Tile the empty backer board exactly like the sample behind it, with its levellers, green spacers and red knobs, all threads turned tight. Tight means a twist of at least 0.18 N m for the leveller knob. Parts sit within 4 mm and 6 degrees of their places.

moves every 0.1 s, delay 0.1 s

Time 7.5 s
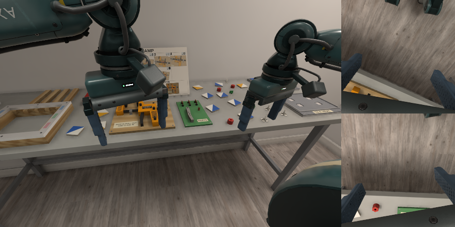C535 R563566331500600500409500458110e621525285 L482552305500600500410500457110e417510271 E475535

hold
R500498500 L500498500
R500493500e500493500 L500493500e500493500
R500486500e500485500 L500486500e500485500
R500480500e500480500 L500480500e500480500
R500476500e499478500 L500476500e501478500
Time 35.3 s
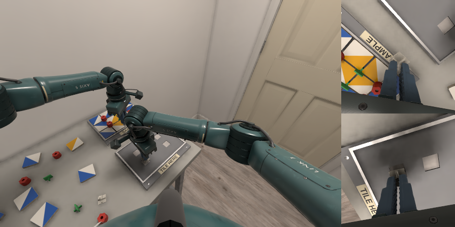C542 R476633328500600500432500573006e547574302 L449617363500600500482500402006e410545302 E500542

R499511499500494500500
R499510499
R499507500500499501500
R500505500
R501503500
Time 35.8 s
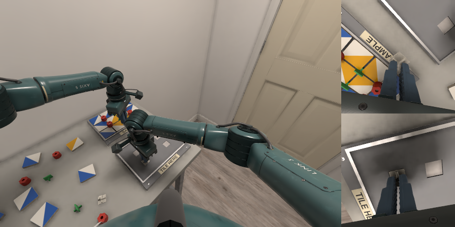C542 R476637327499600500428500569006e546575302 L449617363500600500482500402006e410545302 E500542

hold
R500503500
hold
hold
R500500500
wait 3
R500500500500500500522
hold
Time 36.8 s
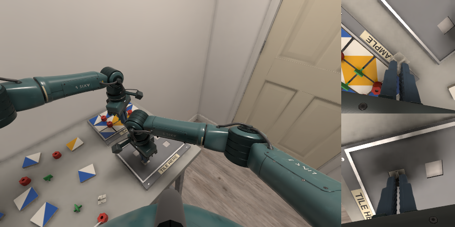C542 R476637327499600500428500569006e546575302 L449617363500600500482500402006e410545302 E500542

hold
R500497500
R500482500
R502465499 L503500499
R508456492500501500500 L519501494501500502500
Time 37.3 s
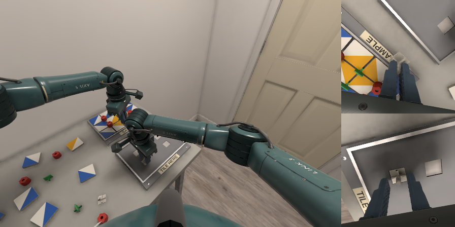C542 R476634327499600500428500569028e547574302 L449617363500600500482500402006e410545302 E500542

R517458483500502499500 L538502488501500504500
R528473473500504499500 L551503484501500506500
R537491464500506500500e539511496 L555503483501500506500
R540500459499506500500e542515492 L557503482501500506500
R539502460499506500500e541501495 L557504482501500506500
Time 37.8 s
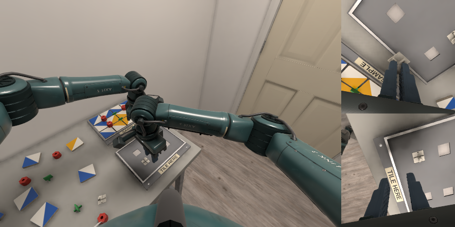C542 R487617316499600501432499573028e561571305 L470619357492600501482500402006e422545307 E500542

R532502467499505499500e533496496 L554509483502499507500
R523501476499503499500 L548515485502499508500
R511501487499502500500 L529523491501500507500
R504501496 L511528497501501506500
R500501500 L501521500501500504500
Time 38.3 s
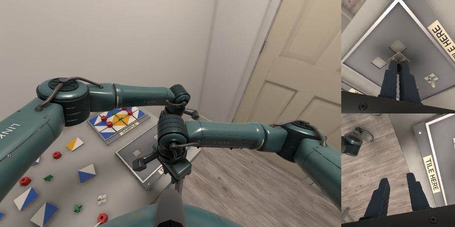C542 R502617301499600501438499578028e576572302 L496626349478597504483500401006e447549310 E500542

L500512500501500502500
L500504500
hold
hold
L497502502499499500500
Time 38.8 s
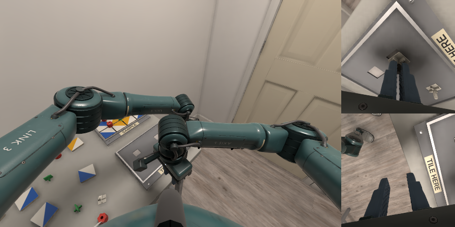C542 R502618301499600500438500578028e577572302 L497632349474596505483500402006e452553309 E500542

L495504504
L496505503
L498506501
L500506500
L500505500
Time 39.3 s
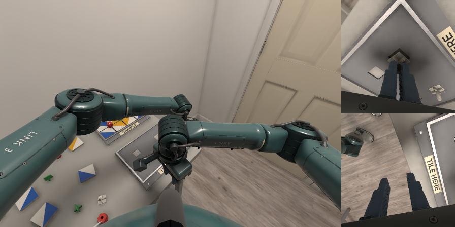C542 R502618301499600500438500578028e577572302 L495634350474596504484499401006e452555309 E500542

L500504500
L500504500
hold
hold
R517500496500500499500 L500500500500500500522
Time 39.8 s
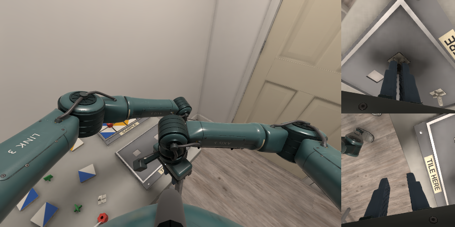C542 R502618301499600500438500578028e577572302 L495636350474596504484500401006e452556309 E500542

R535500492
R544500490
R545500489 L501497500500500498500
R538500491 L502481500499499492500
R527500493 L502464498497499485500
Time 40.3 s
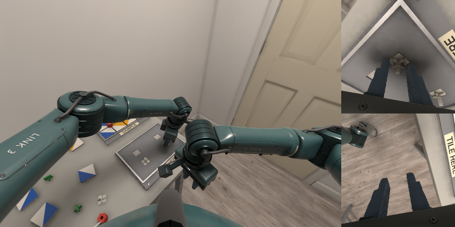C542 R520617297500600500438500578028e594571296 L495636350475597504484500401028e452555309 E500542

R513500496 L498457488497498483500
R504500499 L492462475498495485500
L485477462499492491500
L479492451499490497500
L476499447499490500500
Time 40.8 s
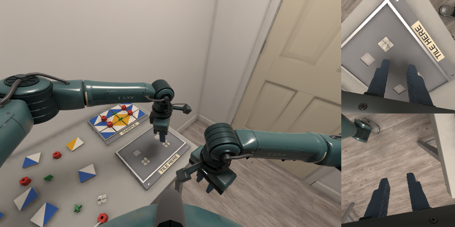C542 R528617295500600500438500578028e602569291 L492617340500600501491501400028e427546308 E500542

L476501448499490500500
L476501448499490500500e468494487
L477501449500490501500
L481501458500492501500
L487501470499494500500
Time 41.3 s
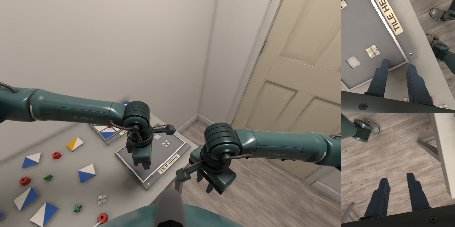C542 R527617295500600500438500578028e602569291 L480617311501600501510501401028e408543301 E500542

L493501485
L497501495499499501500
hold
hold
B499500501
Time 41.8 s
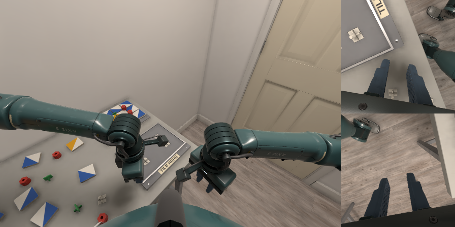C542 R527617295500600500438500578028e602569291 L476617302500600500516500401028e404543299 E500542

B494502510
B485505526
B475508543
B468510555
L500499499 B464511561
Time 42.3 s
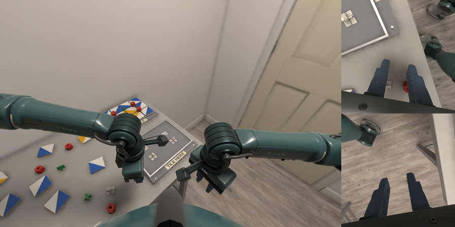C543 R527617295500600500438500578028e602569291 L476617302500600499516499401028e404543298 E500542

B463510562
B467509556
B475507544
B485505528
hold
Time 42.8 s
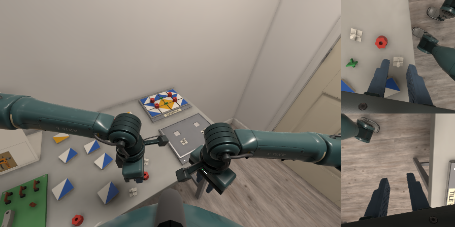C542 R528617295501600500438500578028e602569292 L476617303500600500516500401028e404543300 E500542

hold
hold
hold
hold
hold
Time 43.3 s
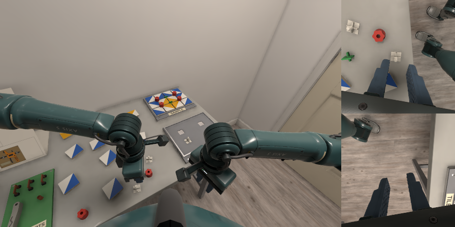C542 R527617295500600500438500578028e602569291 L476617302500600500516500401028e404543299 E500542

hold
L492512499500498500500
L485526498500495500500
L485535498500493500500
L490537499500492500500
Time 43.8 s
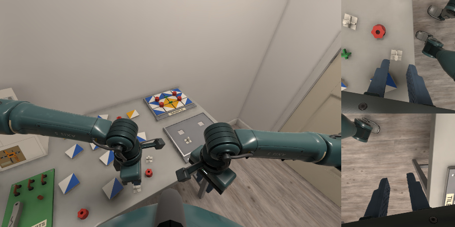C542 R527617295500600500438500578028e602569292 L473623302500600500519500402028e401546297 E500542

L495533499500494500500
L499526499501497500500
L500516500
L500507500
L500502500
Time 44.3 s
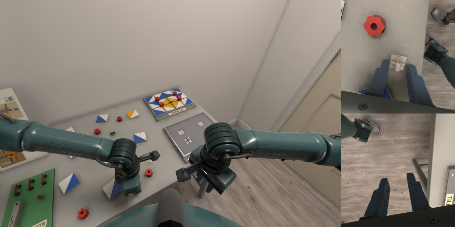C542 R527617295500600500438500578028e602569291 L470638302500600500528500404028e401555296 E500542

hold
L500500500
hold
L500500500499500500472
hold
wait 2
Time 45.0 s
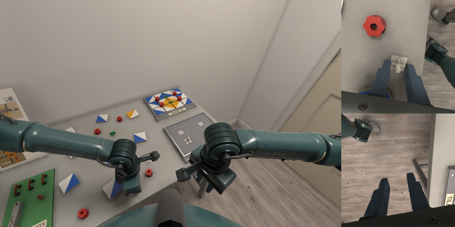C542 R527617295500600500438500578028e602569291 L470639302500600499528499404019e401556296 E500542

hold
hold
L500497500
L500480500e497486501
R497500502 L498461501
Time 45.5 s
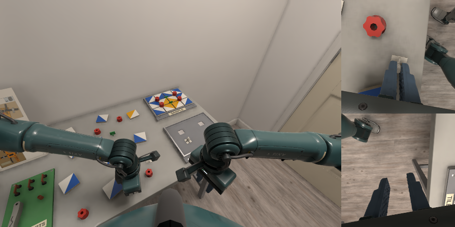C542 R527617295500600500438500578028e602569291 L470639302500600499528500404006e401556296 E500542

R485501511 L490453502500499500500
R471502522 L478456503
R460502529500499500500 L461472506500498500500
R457502531 L448490507499497501500
R456502532 L442499508499497501500
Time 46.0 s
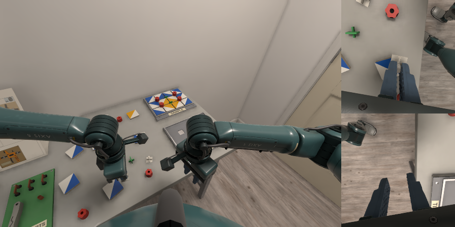C542 R516618303500600500437501578028e590570298 L460618303500600500530500404006e389543288 E500542

R455502533 L441500508500497500500
R455502533501499501500 L441500508500497500500e472495454
R456503532 L441501508500497501500e480496457
R457506533 L443500510500497501500e484499462
R459510531 L448500515500497501500e491499474
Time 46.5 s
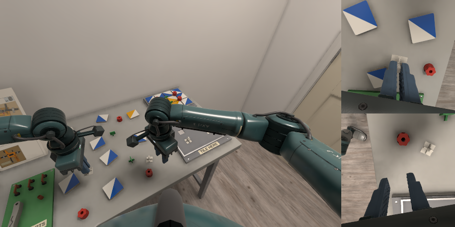C542 R492620321500600500437500577028e565569306 L428617307501600499535499406006e372541262 E500542

R472519520500499500500 L476501529500497501500
R489524509 L507501544500497501500
R498520504501500501500 L527500550500497501500
R500511502 L534500549500497500500
R500504500 L535500548501497500500
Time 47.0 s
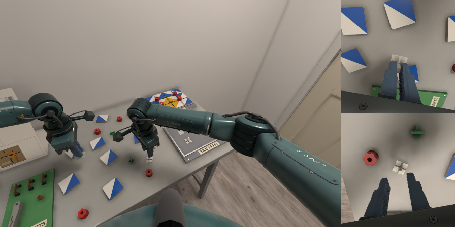C542 R479629330500600500436501577028e549570305 L420617325500600499541499409006e376540269 E500542

L534501548501497500500
L535501548501497500500e539501541
L535501547501497500500
L535500548501497500500
L534500546500497500500
